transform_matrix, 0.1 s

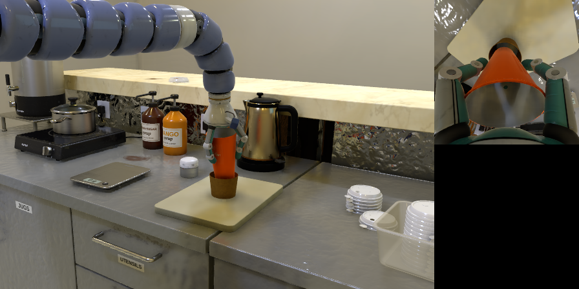R 986 -249 143, 12 2 -99, -44 90 -3, 65, tips 0 -44 146, 33 18 146, -34 19 146. Camera 28 -849 463, 82 52 -25, 54 -84 1
matrix: -0.890 -0.441 0.118 0.986 -0.442 0.897 0.022 -0.249 -0.115 -0.032 -0.993 0.143; gripper: 0.065; thumb: 0.000 -0.044 0.146; index: 0.033 0.018 0.146; middle: -0.034 0.019 0.146

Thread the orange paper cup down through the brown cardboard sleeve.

matrix: -0.889 -0.442 0.118 0.986 -0.442 0.897 0.022 -0.249 -0.116 -0.032 -0.993 0.126; gripper: 0.050; thumb: 0.000 -0.041 0.145; index: 0.029 0.015 0.145; middle: -0.031 0.017 0.146
